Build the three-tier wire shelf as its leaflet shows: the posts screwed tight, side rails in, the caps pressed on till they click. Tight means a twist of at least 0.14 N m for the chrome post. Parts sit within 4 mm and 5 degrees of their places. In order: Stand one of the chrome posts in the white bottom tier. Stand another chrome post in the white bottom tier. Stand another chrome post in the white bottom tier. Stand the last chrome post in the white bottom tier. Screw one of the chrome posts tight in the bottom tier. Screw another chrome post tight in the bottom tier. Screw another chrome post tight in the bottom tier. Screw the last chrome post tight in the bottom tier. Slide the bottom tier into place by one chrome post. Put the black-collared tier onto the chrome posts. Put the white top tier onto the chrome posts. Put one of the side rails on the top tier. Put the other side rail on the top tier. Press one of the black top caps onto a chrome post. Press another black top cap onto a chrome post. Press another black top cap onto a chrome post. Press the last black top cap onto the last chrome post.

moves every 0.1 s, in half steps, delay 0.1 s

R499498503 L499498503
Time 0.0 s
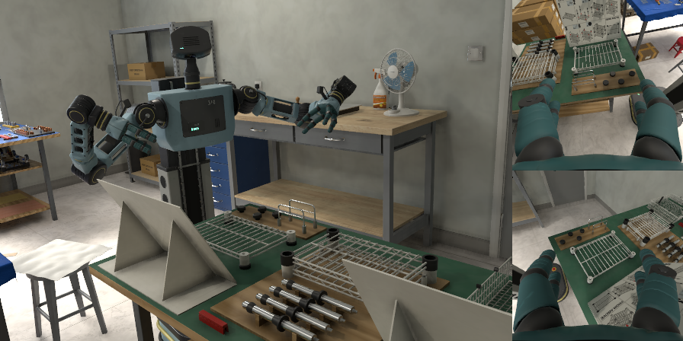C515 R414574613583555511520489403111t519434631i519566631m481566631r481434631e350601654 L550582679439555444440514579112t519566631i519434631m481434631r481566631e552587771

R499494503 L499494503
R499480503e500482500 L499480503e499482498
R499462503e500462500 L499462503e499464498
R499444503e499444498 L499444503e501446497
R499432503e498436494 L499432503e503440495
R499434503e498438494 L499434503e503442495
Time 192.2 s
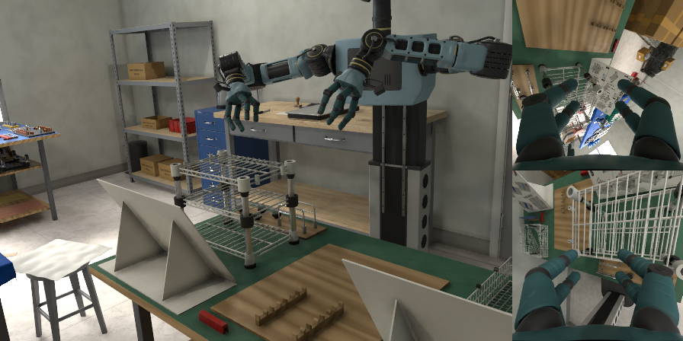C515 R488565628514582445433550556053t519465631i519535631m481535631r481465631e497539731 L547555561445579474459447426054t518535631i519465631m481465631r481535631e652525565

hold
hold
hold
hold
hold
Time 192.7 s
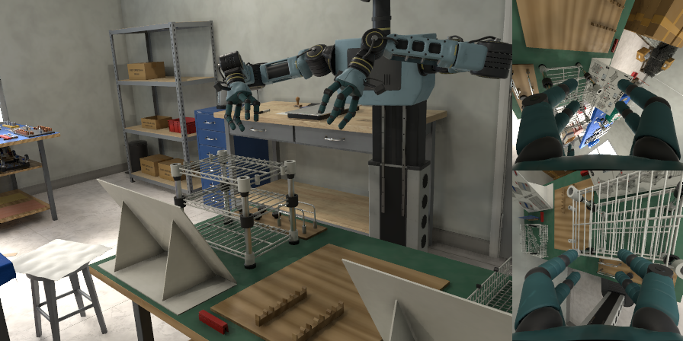C515 R488565628514582444433550556053t519465631i519535631m481535631r481465631e497539731 L547555561445579474459447426054t518535631i519465631m481465631r481535631e652525565

hold
hold
hold
hold
R517512495503494503500t500505500i500495500m500495500r500505500
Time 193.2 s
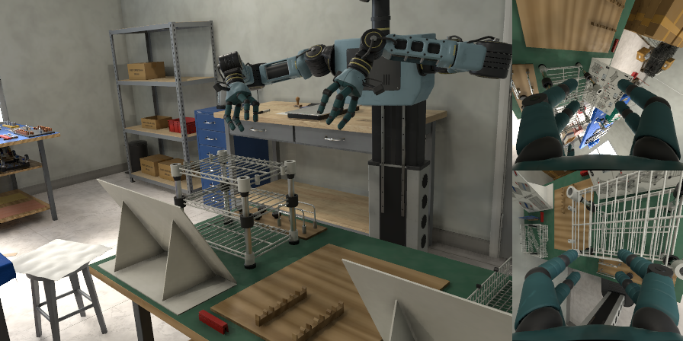C515 R488565628515582444433550556053t519465631i519535631m481535631r481465631e497539731 L547555561445579474459447426054t518535631i519465631m481465631r481535631e652525565

R536530487507484508500t500512500i500488500m500488500r500512500
R572560475512468519500t500512500i500488500r500512500
R606586464518450530500t500513500i500488500m500488500r500512500
R637606461522434541500t500506500i500493500m500493500r500505500
R657616465524420549500t500505500i500495500m500495500r500505500
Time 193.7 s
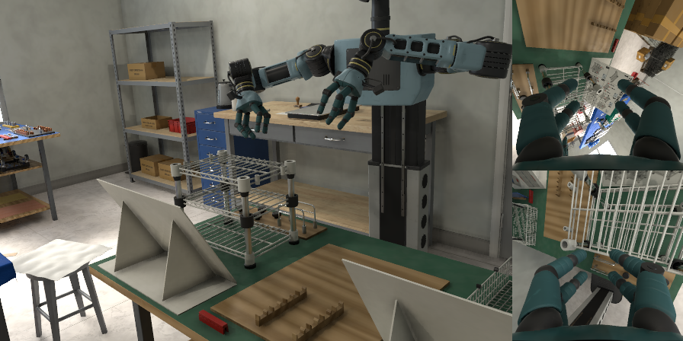C515 R499575624515587453420538545027t519479631i519523631m481522631r481478631e497542726 L547555561445579474459447426054t518535631i519465631m481465631r481535631e652525565

R665620479525408559500i500499500m500499500r500501500
R665620498524396568500t500506498i500493498m500493498r500508498
R648614524522388575500t500501500i500497500m500497500r500503500e518544417
R624608547520384577500t500504498i500493498m500494498r500507498e519536435
R587606563519390574500t500498501i500500501m500500501r500500501e515526462
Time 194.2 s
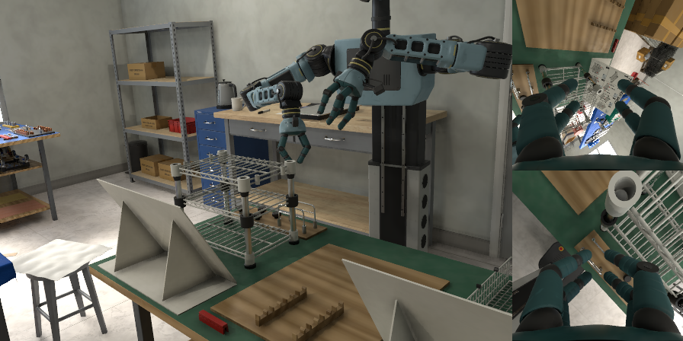C515 R529600623498597474401494485015t519484631i519517630m481516630r481484630e499554708 L547555561445579474459447426054t518535631i519465631m481465631r481535631e652525565

R550606566519400567500m500501501
R519612546515430548500
R498616521508460527500t500499500
R490600503504482511500
R491574497
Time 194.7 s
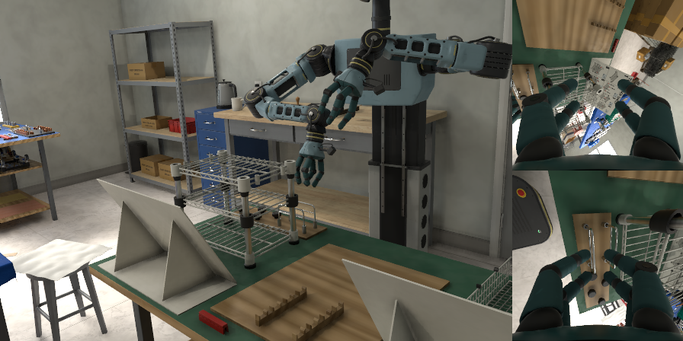C515 R536622632475594477431466436017t519483631i519517631m481517631r481483631e502560703 L547555561445579474459447426054t518535631i519465631m481465631r481535631e652525565

R495542497
R498520501
hold
hold
hold
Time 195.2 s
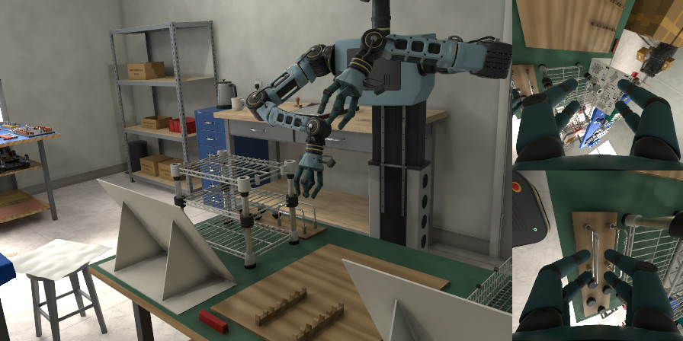C515 R535629631475594476433466435017t519483631i519517631m481517631r481483631e503563704 L547555561445579474459447426054t518535631i519465631m481465631r481535631e652525565

R499506498
R497516497500502500500
R494532494
R491542492
R492540494e506506492
R494530495
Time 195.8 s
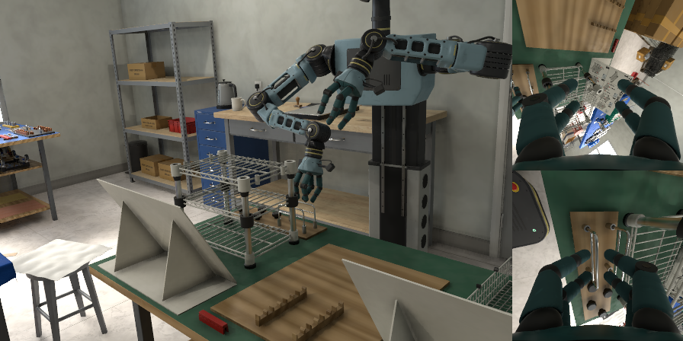C515 R534633630475594477432466435017t519483631i519517631m481517631r481483631e504564703 L547555561445579474459447426054t518535631i519465631m481465631r481535631e652525565

hold
hold
R500502500
hold
hold
hold
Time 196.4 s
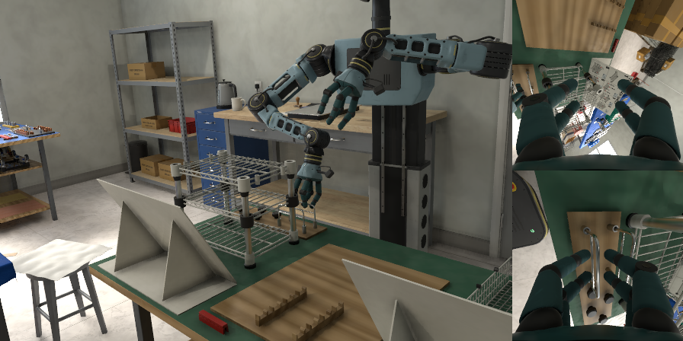C515 R533637629475594477432466435017t519483631i519517631m481517631r481483631e505565702 L547555561445579474459447426054t518535631i519465631m481465631r481535631e652525565

Rt500505500i500495500m500495500r500505500
hold
Ri500495500m500495500r500505500
Rt500505500i500495500m500495500r500506500
Rt500505500i500495500m500495500r500505500
Rt500505500i500495500m500495500r500505500
